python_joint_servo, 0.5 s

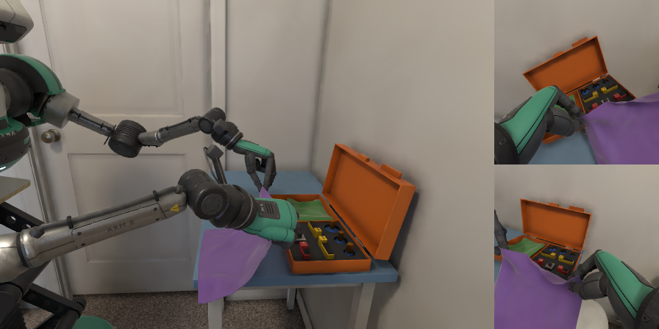R joints 63 43 -49 78 65 -42 32, 701 -189 878, 18 49 -85, 98 -4 18, 0, tips 16 37 125, 24 49 125, 8 49 127, -10 43 56, -22 42 51. L joints 66 9 -41 70 23 -63 41, 717 12 897, 18 -25 -95, -98 1 -18, 0, tips 14 -36 125, 23 -47 125, 7 -48 126, -10 -43 56, -22 -42 51. Torso joints 202. Base. Camera 581 -645 1175, 12 94 -31, 99 -12 3
right.servo_j([1.103, 0.748, -0.859, 1.365, 1.133, -0.729, 0.565])
right.gripper.move(0.000)
right.move_thumb(0.016, 0.037, 0.125)
right.move_index(0.024, 0.049, 0.125)
right.move_middle(0.008, 0.049, 0.127)
right.move_ring(-0.010, 0.043, 0.056)
right.move_little(-0.022, 0.042, 0.051)
left.servo_j([1.152, 0.161, -0.724, 1.219, 0.409, -1.099, 0.708])
left.gripper.move(0.000)
left.move_thumb(0.014, -0.036, 0.125)
left.move_index(0.023, -0.047, 0.125)
left.move_middle(0.007, -0.048, 0.126)
left.move_ring(-0.010, -0.043, 0.056)
left.move_little(-0.022, -0.042, 0.051)
torso.move(0.202)
base.move(0.000, 0.000, 0.000)

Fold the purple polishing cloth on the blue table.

right.servo_j([1.142, 0.696, -0.860, 1.271, 1.164, -0.741, 0.505])
right.move_thumb(0.016, 0.051, 0.121)
right.move_index(0.022, 0.043, 0.123)
right.move_middle(0.006, 0.042, 0.123)
right.move_little(-0.021, 0.042, 0.050)
left.servo_j([1.197, 0.125, -0.720, 1.116, 0.426, -1.066, 0.673])
left.move_thumb(0.016, -0.051, 0.121)
left.move_index(0.022, -0.043, 0.123)
left.move_middle(0.006, -0.041, 0.123)
left.move_ring(-0.011, -0.043, 0.055)
